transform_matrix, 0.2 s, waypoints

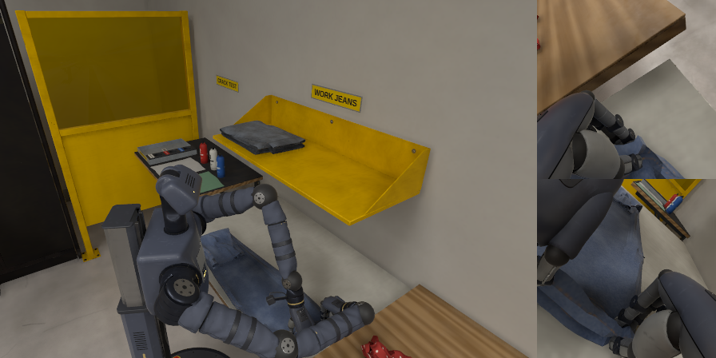R 564 -61 771, -12 23 -97, -45 85 26, 9, tips 15 27 125, 21 50 125, 3 51 126, -13 47 122, -28 49 110. L 430 -141 768, -18 8 -98, -46 87 16, 5, tips 14 -30 126, 21 -48 125, 4 -53 127, -13 -49 122, -27 -49 109. Base. Camera 237 -943 1832, 11 89 -45, 99 -11 1
right matrix: -0.884 -0.453 -0.115 0.564 -0.467 0.853 0.232 -0.061 -0.007 0.259 -0.966 0.771; gripper: 0.009; thumb: 0.015 0.027 0.125; index: 0.021 0.050 0.125; middle: 0.003 0.051 0.126; ring: -0.013 0.047 0.122; little: -0.028 0.049 0.110
left matrix: -0.868 -0.464 -0.179 0.430 -0.483 0.872 0.084 -0.141 0.117 0.159 -0.980 0.768; gripper: 0.005; thumb: 0.014 -0.030 0.126; index: 0.021 -0.048 0.125; middle: 0.004 -0.053 0.127; ring: -0.013 -0.049 0.122; little: -0.027 -0.049 0.109
base: 0.000 0.000 0.000

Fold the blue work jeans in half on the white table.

right matrix: -0.884 -0.451 -0.123 0.563 -0.467 0.852 0.234 -0.060 -0.001 0.265 -0.964 0.764; gripper: 0.000; thumb: 0.018 0.061 0.113; index: 0.019 0.033 0.117; middle: 0.004 0.042 0.121; ring: -0.013 0.046 0.122
left matrix: -0.866 -0.463 -0.186 0.429 -0.484 0.871 0.085 -0.139 0.122 0.164 -0.979 0.765; gripper: 0.000; thumb: 0.017 -0.060 0.116; index: 0.020 -0.038 0.121; middle: 0.004 -0.046 0.123; ring: -0.012 -0.047 0.121; little: -0.028 -0.049 0.109
